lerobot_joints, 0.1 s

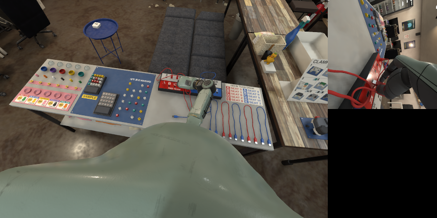R joints 14 25 67 58 -75 -126, 736 23 72, 63 17 -76, -5 98 17, 2, tips 20 41 149, 21 71 150, 8 54 77, -13 51 69. Torso joints 630. Base. Camera 92 15 861, 46 11 -88, 23 -97 0
{"j1.pos": 14.5, "j2.pos": 25.4, "j3.pos": 66.5, "j4.pos": 58.0, "j5.pos": -75.0, "j6.pos": -125.6, "grip.pos": 2, "thumb_x.pos": 20.0, "thumb_y.pos": 41.4, "thumb_z.pos": 148.6, "index_x.pos": 21.5, "index_y.pos": 70.9, "index_z.pos": 149.8, "middle_x.pos": 8.3, "middle_y.pos": 54.0, "middle_z.pos": 77.3, "ring_x.pos": -13.3, "ring_y.pos": 51.3, "ring_z.pos": 68.7, "t1.pos": 629.9, "forward.pos": 0.0, "left.pos": 0.0, "turn_left.pos": 0.0}

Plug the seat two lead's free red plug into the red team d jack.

{"j1.pos": 13.6, "j2.pos": 22.9, "j3.pos": 70.3, "j4.pos": 56.3, "j5.pos": -73.6, "j6.pos": -131.4, "grip.pos": 0, "thumb_x.pos": 20.0, "thumb_y.pos": 46.7, "thumb_z.pos": 147.3, "index_x.pos": 22.3, "index_y.pos": 65.1, "index_z.pos": 148.0, "middle_x.pos": 8.3, "middle_y.pos": 54.1, "middle_z.pos": 76.7, "ring_x.pos": -13.3, "ring_y.pos": 51.3, "ring_z.pos": 68.8, "t1.pos": 629.8, "forward.pos": -0.1, "left.pos": 0.0, "turn_left.pos": 0.0}
